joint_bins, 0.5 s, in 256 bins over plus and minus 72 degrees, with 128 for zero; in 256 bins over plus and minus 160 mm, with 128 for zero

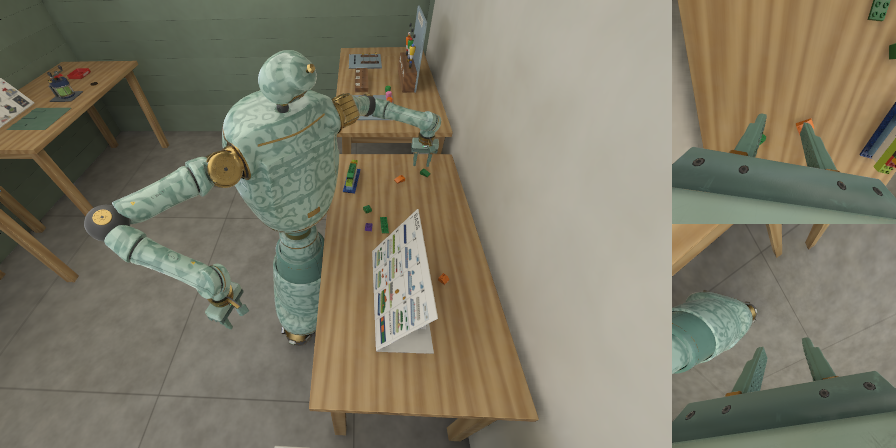R joints 37 95 -62 126 -126 74 166, 283 -432 178, 0 0 -100, 48 -88 1, 50. L joints -48 51 53 107 102 -109 -29, 193 596 174, 1 -1 -100, -76 -64 0, 49. Torso joints 393. Base. Camera 838 -462 1087, -52 42 -74, 66 75 -3

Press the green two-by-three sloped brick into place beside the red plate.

128 128 128 128 128 128 128 116 147 132 115 73 114 151 143 113 128 128 128 128
